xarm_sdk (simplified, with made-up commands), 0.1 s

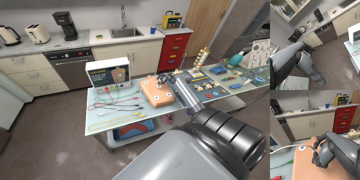R 479 -540 126, 46 48 -75, 72 -70 -1, 0, tips 15 34 108, 25 56 110, 6 45 63, -14 43 56. L 521 294 598, 0 0 -100, -100 0 0, 96, tips 17 13 122, 29 -106 123, 6 -107 125, -18 -107 121. Base. Head -36 47. Camera 114 -47 661, 55 -40 -74, -59 -81 0
right.set_servo_cartesian([479.3, -539.6, 126.2, -179.2, -41.8, 45.3])
right.set_gripper_position(1)
right.move_thumb(15.0, 34.0, 107.5)
right.move_index(24.7, 56.2, 110.0)
right.move_middle(5.6, 45.1, 63.1)
right.move_ring(-13.6, 43.2, 56.3)
left.set_servo_cartesian([521.0, 294.2, 598.4, 180.0, 0.0, -90.0])
left.set_gripper_position(850)
left.move_thumb(16.9, 12.7, 121.9)
left.move_index(29.1, -106.0, 123.5)
left.move_middle(5.6, -106.9, 124.6)
left.move_ring(-18.0, -107.0, 121.0)
base.move(0.0, 0.0, 0.0)
head.move(-35.8, 47.4)

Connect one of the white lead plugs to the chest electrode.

right.set_servo_cartesian([473.9, -558.1, 116.8, -170.4, -44.9, 36.7])
right.set_gripper_position(0)
right.move_thumb(17.9, 44.0, 103.4)
right.move_index(23.7, 46.1, 103.9)
right.move_middle(5.6, 45.2, 63.1)
right.move_ring(-13.5, 42.9, 55.7)
left.set_servo_cartesian([521.1, 294.4, 598.2, 180.0, 0.0, -90.0])
